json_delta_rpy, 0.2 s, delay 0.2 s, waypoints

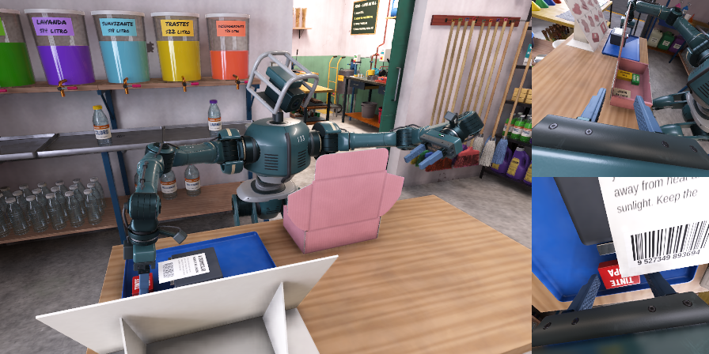R 537 -536 879, 2 -16 -99, 100 8 1, 76. L 505 272 1097, 3 -87 -49, -100 -3 -1, 50. Base. Camera 1210 -424 1429, -87 27 -40, 30 95 0

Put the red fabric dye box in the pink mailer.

{"right": {"position": {"x": 0.5, "y": -0.8, "z": -4.1}, "rotation": {"roll": 0.0, "pitch": -0.1, "yaw": -0.5}, "grip": 0.63}, "left": {"position": {"x": -0.4, "y": 0.3, "z": 0.2}, "rotation": {"roll": 0.0, "pitch": 0.1, "yaw": 0.4}}}
